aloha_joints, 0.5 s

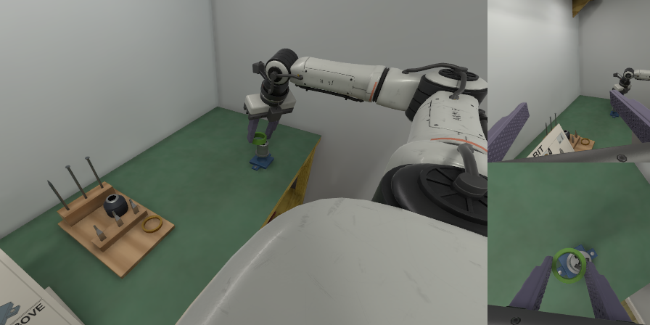R joints 89 97 -89 96 -103 72 38, 412 -636 122, 31 -23 -92, -60 -80 -1, 51. L joints 37 48 20 128 -69 74 3, 381 177 472, 45 -89 -7, -88 -46 11, 128. Torso joints 374. Base. Head -58 38. Camera 116 -73 516, 42 -66 -62, -85 -53 0
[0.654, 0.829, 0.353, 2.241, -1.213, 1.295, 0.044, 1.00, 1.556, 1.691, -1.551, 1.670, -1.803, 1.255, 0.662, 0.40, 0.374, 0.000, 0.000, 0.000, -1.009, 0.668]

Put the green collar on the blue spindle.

[0.655, 0.830, 0.352, 2.241, -1.213, 1.295, 0.045, 1.00, 1.539, 1.701, -1.567, 1.606, -1.790, 1.203, 0.604, 0.32, 0.374, 0.000, 0.000, 0.000, -1.009, 0.668]
